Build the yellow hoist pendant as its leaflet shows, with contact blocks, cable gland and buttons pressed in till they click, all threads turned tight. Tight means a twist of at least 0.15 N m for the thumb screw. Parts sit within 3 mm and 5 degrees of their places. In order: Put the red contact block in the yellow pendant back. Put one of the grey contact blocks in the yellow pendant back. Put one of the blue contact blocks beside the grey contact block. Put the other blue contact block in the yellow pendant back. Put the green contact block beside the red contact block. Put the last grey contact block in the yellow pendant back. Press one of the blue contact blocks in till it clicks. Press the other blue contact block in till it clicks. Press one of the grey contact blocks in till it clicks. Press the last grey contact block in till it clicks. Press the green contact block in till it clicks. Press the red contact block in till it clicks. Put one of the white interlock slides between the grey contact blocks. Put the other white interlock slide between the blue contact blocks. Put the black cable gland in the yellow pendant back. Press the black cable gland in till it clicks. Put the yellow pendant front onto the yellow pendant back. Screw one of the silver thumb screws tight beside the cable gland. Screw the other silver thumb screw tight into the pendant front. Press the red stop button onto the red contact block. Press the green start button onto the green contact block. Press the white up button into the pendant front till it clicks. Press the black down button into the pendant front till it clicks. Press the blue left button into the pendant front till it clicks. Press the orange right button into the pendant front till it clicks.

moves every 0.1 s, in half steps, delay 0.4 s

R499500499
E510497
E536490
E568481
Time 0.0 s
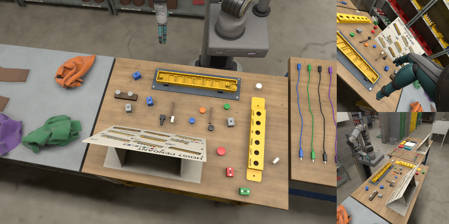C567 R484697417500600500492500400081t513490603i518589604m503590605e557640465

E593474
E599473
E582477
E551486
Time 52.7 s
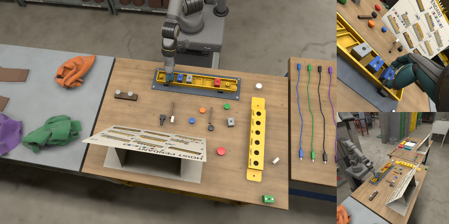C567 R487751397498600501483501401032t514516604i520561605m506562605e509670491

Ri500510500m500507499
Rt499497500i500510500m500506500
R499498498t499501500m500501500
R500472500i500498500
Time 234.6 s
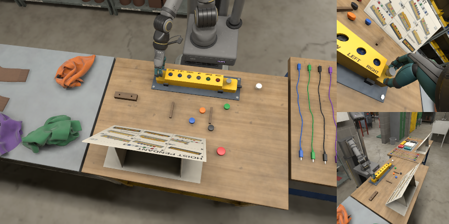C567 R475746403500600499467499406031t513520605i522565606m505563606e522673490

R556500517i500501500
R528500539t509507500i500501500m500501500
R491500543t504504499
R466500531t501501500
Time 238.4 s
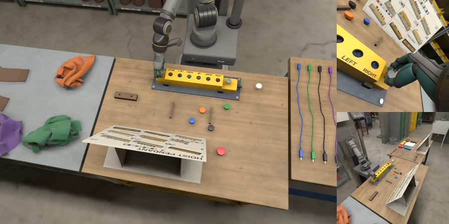C567 R475746400500600500466500406019t513523604i520554606m505555606e521672487

R499500498500544500500m500488495
R499500498502548499500t503523491
R499500498500550500500
R499500498500550500500i498488496
R497498499500550500500t504524490i498487495m500487494
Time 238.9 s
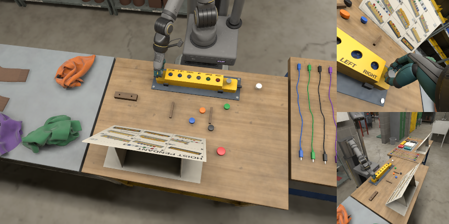C567 R476746400500600500459500409016t512525604i520553605m505554605e523672487

R497500499500550500500
R497500499500550500500t505525489
R499498498500550500500t505526489i497487495
R499498498500550500500m498486494
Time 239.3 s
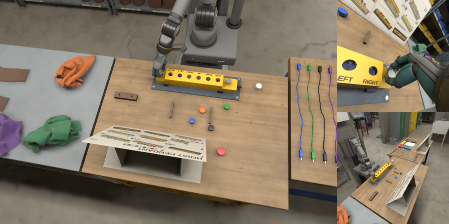C567 R476747400500600500435500424016t511525604i520552605m505554605e529671483

R499498498500550500500t505527488
R498500501500552500500i497486495
R498500501500552500500t506528487m499485493
R498500501500552500500
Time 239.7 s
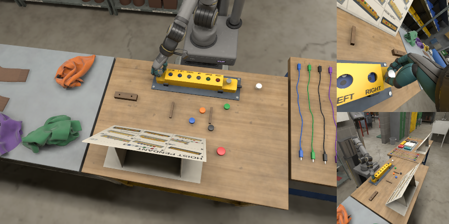C567 R475747400500600500416500446015t511525604i521552605m506554605e532670479

R498498501500550500500
R498498501500550500500
R498500501500550500500
R498500501500550500500
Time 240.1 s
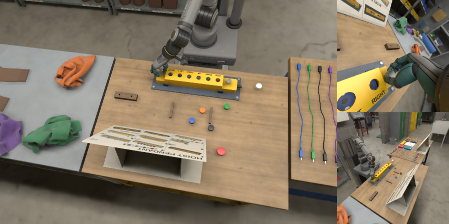C567 R476747399500600500404500473015t511526604i520552605m505554605e532670474

R498498501502548499500
R498498501502540499500
R499500503502530499500t509528487i497486494
R499500503500522500500
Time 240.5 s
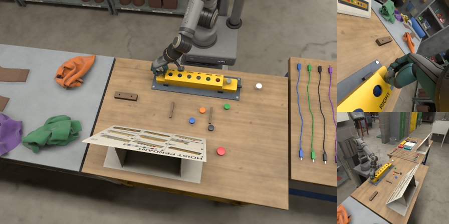C567 R475747399500600500400500502015t510526604i521552605m504554605e530670469

R499498503500518500500
R499498503500518500500t511528487
R499498503500518500500
R499498503500518500500
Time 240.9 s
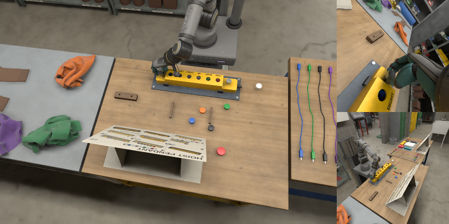C567 R475747399500600500403500526014t508526603i521551605m504554605e527670463

R500500500500498500500t513528487
hold
hold
hold
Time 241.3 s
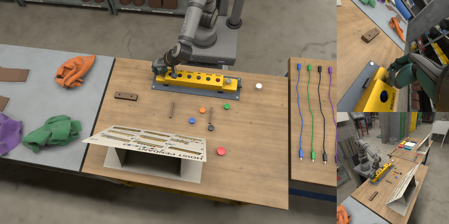C567 R475747399500600500406500535014t508526603i521551605m504554605e526671461

hold
Rt511524491i497489496m500488495
Rt504509498i499496499m500495499
Rt500499500i500501500m500501500
